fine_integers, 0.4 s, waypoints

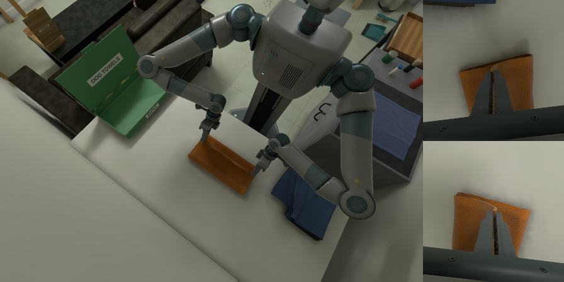R 444 -165 59, 41 -1 -91, -91 0 -41, 4. L 443 158 61, 41 0 -91, 91 0 41, 4. Base. Camera 754 69 1112, -29 -17 -94, -58 81 3
44372,-16519,5943,-19944,19922,-4280,426,44337,15797,6081,19906,19905,4253,442,0,0,0

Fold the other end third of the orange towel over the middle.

43985,-16555,3440,-19712,19684,-4680,0,43810,15790,3572,19699,19714,4561,401,-4,2,-1
